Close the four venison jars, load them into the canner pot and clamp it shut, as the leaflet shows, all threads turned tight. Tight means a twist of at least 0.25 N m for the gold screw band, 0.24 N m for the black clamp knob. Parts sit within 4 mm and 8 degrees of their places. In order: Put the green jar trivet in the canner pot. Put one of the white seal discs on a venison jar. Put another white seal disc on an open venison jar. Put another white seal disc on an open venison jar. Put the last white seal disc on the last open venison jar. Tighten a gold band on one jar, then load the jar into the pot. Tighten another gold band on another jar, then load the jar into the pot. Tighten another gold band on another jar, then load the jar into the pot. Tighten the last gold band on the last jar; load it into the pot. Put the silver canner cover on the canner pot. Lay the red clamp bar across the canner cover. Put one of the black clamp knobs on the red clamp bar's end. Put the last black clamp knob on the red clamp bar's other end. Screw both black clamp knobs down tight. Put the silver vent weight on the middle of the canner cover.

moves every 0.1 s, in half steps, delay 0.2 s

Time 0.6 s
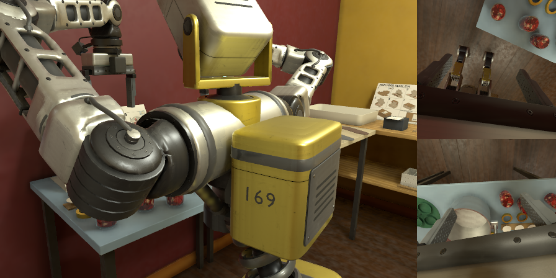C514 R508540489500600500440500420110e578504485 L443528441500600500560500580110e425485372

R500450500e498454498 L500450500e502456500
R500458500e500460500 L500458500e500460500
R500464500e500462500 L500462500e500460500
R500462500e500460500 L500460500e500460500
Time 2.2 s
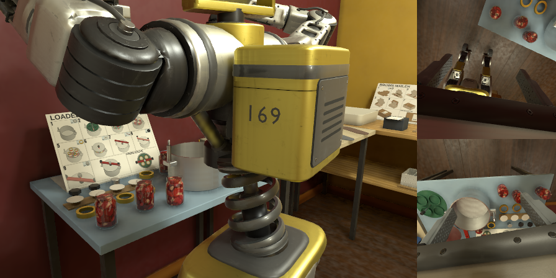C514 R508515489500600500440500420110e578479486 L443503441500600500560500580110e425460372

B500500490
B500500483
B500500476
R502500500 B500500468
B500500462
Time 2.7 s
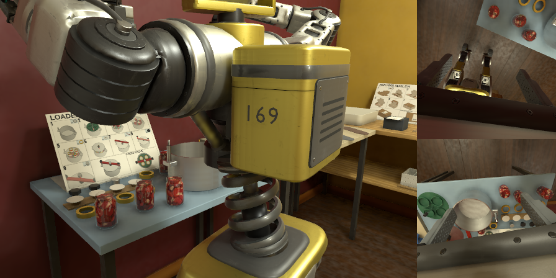C514 R512515490500600500437500422110e583479482 L445503444500600500563500578110e425460377

L502500502 B500500456
B500500450
B500500444
B500500439
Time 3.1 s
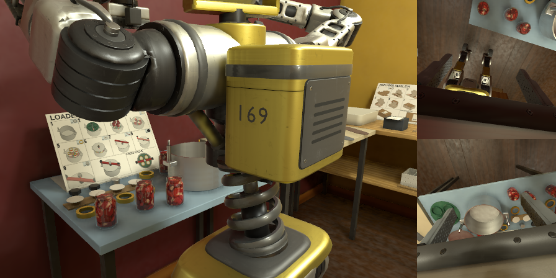C514 R529515489500600500427500432110e597480473 L456503454500600500573500568110e427460389

R502500498 B500500435
B500500431
B500500427
B500500424
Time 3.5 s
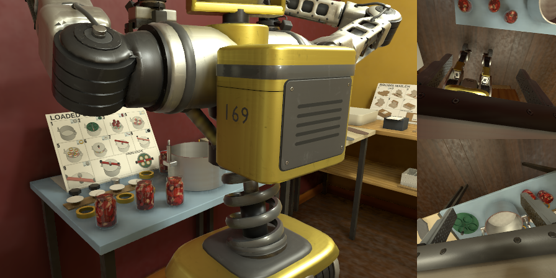C514 R549515485500600500416499446110e616480455 L471503463500600500584500555110e432460407

B500500422
B500500420
L502500498 B500500418
B500500417
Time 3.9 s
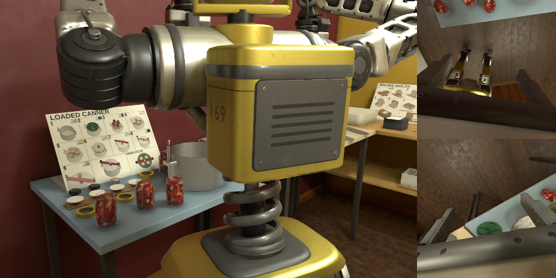C514 R578515473500600500405499470110e632480429 L497503472500600500595500530110e442460427

B500500418
B500500419
B500500420
B500500421
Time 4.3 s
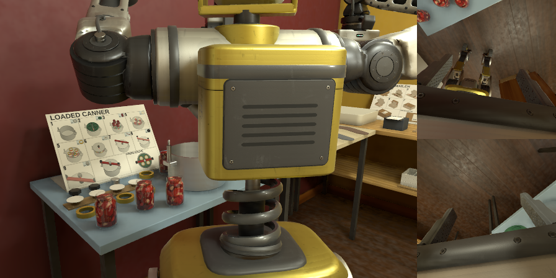C514 R599515457499600500400499492110e643480398 L520503474500600500600500508110e458460444

B500500424
B500500427
B500500431
B500500435
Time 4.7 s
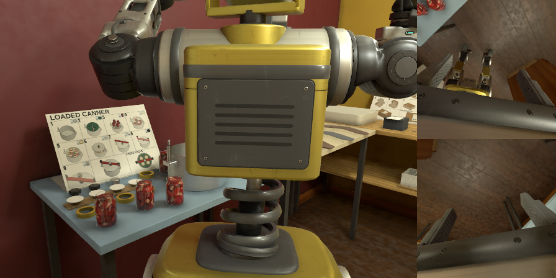C514 R616515435499600500401499516110e645480368 L544503471500600500599500484110e477460456

B500500439
B500500445
L498500502 B500500451
R500500502 B500500456
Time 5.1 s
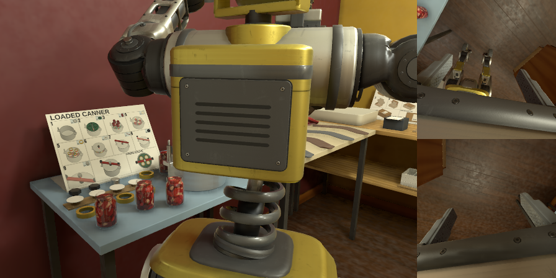C514 R626515414499600500406499535110e641480344 L562503464500600500594500465110e493460462

B500500462
B500500469
B500500476
B500500483
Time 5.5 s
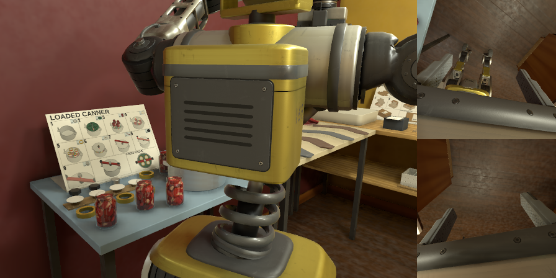C514 R631515399500600500412499548110e637480329 L574503457500600500588500452110e503460464

R500500502 L498500502 B500500490
B501500497
B506500500
B515500500
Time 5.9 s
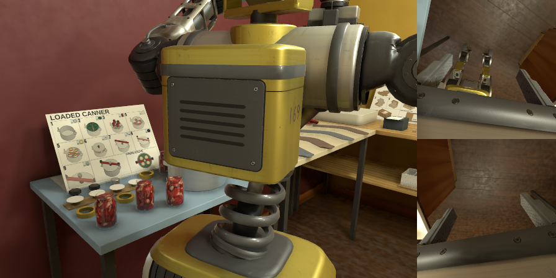C514 R632515395500600500414500551110e635479325 L577503455500600500586500449110e506460465

B526500500
B535500500
R501500504 B543500500
L502500502 B550500500
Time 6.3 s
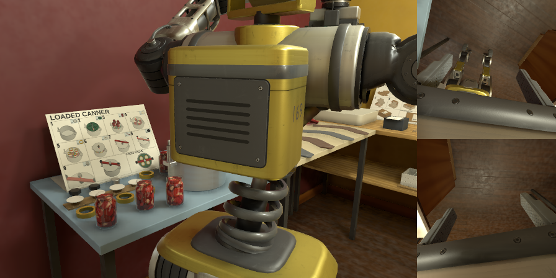C514 R636515402500600500414500551110e641479334 L581503462500600500586500449110e511460474

B557500500
B561500500
B564500500
B566500500
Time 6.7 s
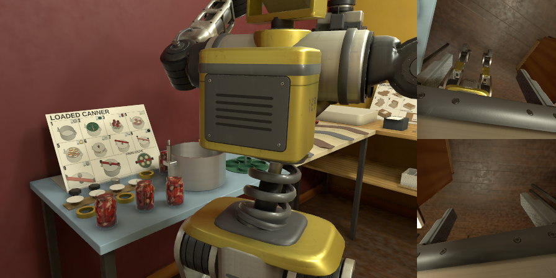C514 R649515425500600500414500551110e653479356 L595503485500600500586500449110e524460495

B567500499
B566500499
B564500500
B561500500
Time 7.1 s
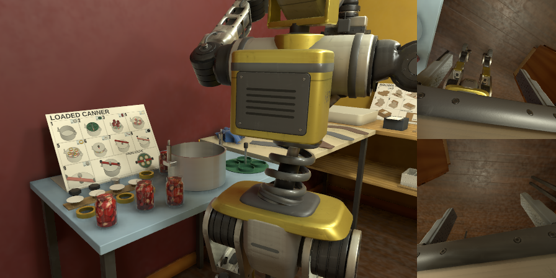C514 R663515448500600500414500551110e668479381 L608503507500600500586500449110e539460521

B556500500
B549500500
B541500500
B533500500
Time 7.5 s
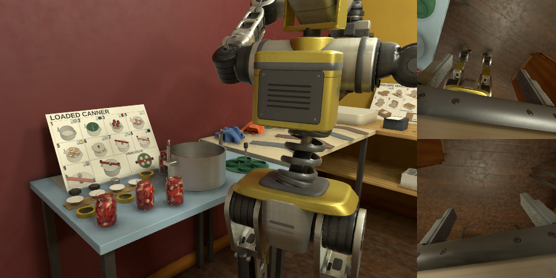C514 R677515473500600500414500551110e681479403 L623503533500600500586500449110e552460542

B525500500
B516500500
hold
B501500504
